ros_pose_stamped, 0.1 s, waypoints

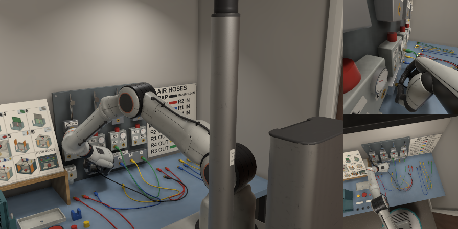R 863 -15 45, 50 -5 -86, -12 -99 -1, 0, tips 23 53 155, 27 79 158, 9 64 89, -14 61 79, -31 59 72. Base. Camera -507 652 689, 75 -61 -25, -63 -77 -1
pose: {position: {x: 0.8634, y: -0.0147, z: 0.0446}, orientation: {x: 0.964, y: -0.058, z: 0.261, w: 0.010}}
gripper: {position: 0.0000}
thumb: {thumb_x: 0.0225, thumb_y: 0.0527, thumb_z: 0.1547}
index: {index_x: 0.0265, index_y: 0.0787, index_z: 0.1575}
middle: {middle_x: 0.0094, middle_y: 0.0644, middle_z: 0.0889}
ring: {ring_x: -0.0141, ring_y: 0.0612, ring_z: 0.0794}
little: {little_x: -0.0310, little_y: 0.0594, little_z: 0.0720}
base: {forward: 0.0000, left: 0.0000, turn_left: 0.000}

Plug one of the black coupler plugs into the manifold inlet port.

pose: {position: {x: 0.8636, y: -0.0142, z: 0.0458}, orientation: {x: 0.962, y: -0.054, z: 0.267, w: 0.010}}
gripper: {position: 0.0010}
thumb: {thumb_x: 0.0227, thumb_y: 0.0499, thumb_z: 0.1549}
index: {index_x: 0.0268, index_y: 0.0804, index_z: 0.1579}
middle: {middle_x: 0.0095, middle_y: 0.0636, middle_z: 0.0897}
ring: {ring_x: -0.0143, ring_y: 0.0618, ring_z: 0.0792}
little: {little_x: -0.0302, little_y: 0.0588, little_z: 0.0731}
base: {forward: -0.0003, left: 0.0006, turn_left: 0.000}
